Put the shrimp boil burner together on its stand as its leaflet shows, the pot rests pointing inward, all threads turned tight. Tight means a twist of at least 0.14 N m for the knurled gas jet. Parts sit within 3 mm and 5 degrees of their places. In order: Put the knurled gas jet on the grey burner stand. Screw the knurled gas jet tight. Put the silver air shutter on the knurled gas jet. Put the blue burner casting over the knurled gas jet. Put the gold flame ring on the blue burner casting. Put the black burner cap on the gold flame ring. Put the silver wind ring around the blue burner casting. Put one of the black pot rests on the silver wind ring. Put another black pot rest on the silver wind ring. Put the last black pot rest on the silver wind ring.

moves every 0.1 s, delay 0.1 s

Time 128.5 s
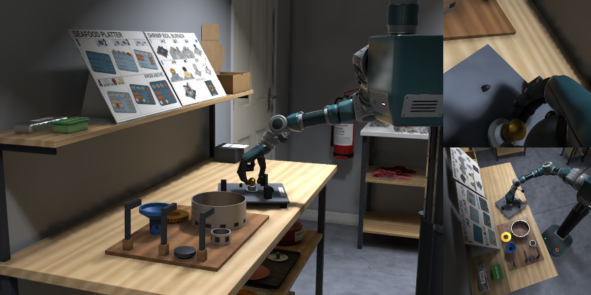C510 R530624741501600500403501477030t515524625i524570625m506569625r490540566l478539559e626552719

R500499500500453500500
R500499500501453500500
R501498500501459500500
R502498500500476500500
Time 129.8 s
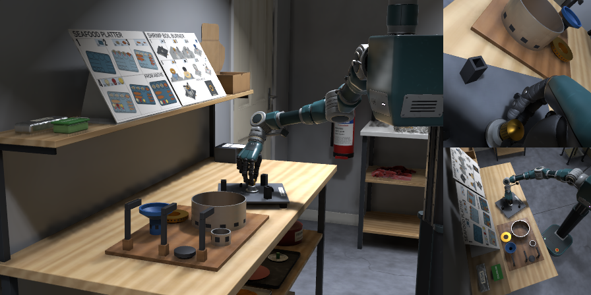C510 R530624741500600500451500413023t515528625i524565626m506566625r490540566l479539560e602553720

R501499499501504500500t500508498i499497499m500497499r500500499l500500499
R501499499500520500500t501516495i498493498m500493497r500500497l500500497
R501499498500537500500t502522492i498489496m499490495l501500497
R502499497500545501500t502516495i499492497m499493497r500500497
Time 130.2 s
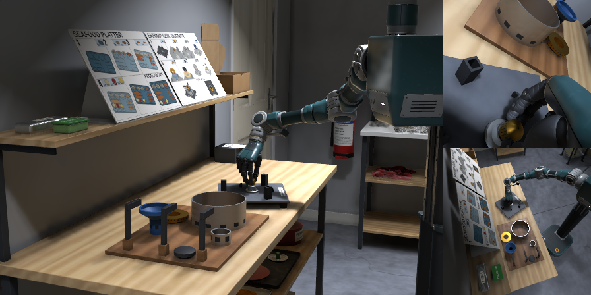C510 R529624741501600500441500420020t515529624i524564626m506565625r490540565l479539558e606553720

R501498497500547501500t502514496m500494498r500500497l501501498
R501498497500546500500t503516495i499492498m500493498l500500498
R500498496500542500500t504518494i498491497m500491497r500500497l500500498e525495498
R500499496500538501500t505519494m500490496r500500497l500500498e519513489
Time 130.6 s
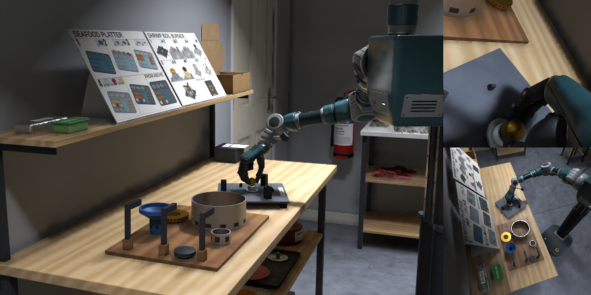C510 R530624741501600500403501475018t513530624i524563625m506565625r490540561l479540555e624551719

R500498497500537501500l500501498e514530479
R500498497500538500500r500501498l500501498
R500498497500540500500
R500498498500544500500
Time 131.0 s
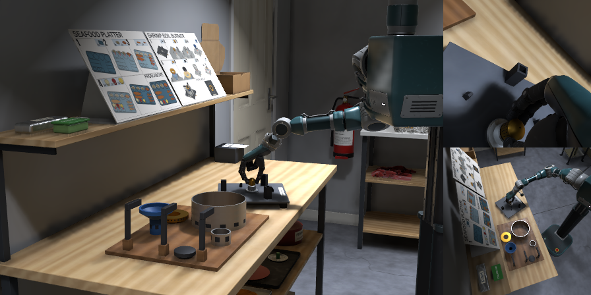C510 R530624741500600499405500531018t514531624i524563625m506565625r490540558l479540553e631560712

R500498498500550500500i498490497r499501499l500501499
R500498498500554500500
R500498499500555499500
R500498499500555499500i498488496r500501499l500501499
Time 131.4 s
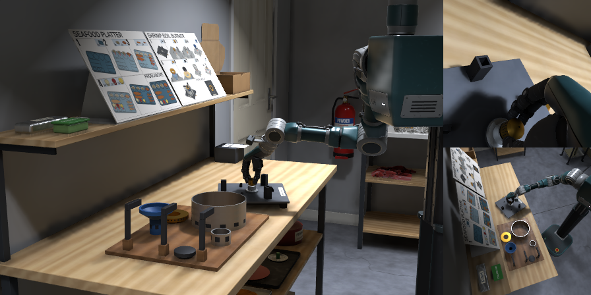C510 R529624740499600499449500586018t515531624i524564625m506565625r490542557l478541552e624578698

R500498499500555499500
R500498499500555499500
R501498499500555499500t502517495i499490497m499492497
R501498498500539499500t501508498i499496499m500496499e455495492
